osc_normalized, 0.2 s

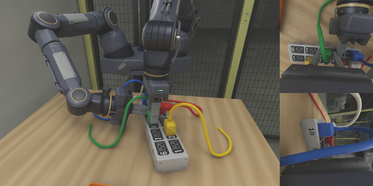R 532 15 56, -17 95 -27, -5 27 96, 0. L 578 19 74, 1 -7 -100, -99 -17 0, 43. Camera 1026 -1 380, -89 -3 -46, -2 100 -2

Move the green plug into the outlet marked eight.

[0.000, 0.000, 0.000, 0.000, 0.000, 0.000, 1.00, -0.003, 0.002, 0.006, 0.000, 0.000, 0.000, 0.22]
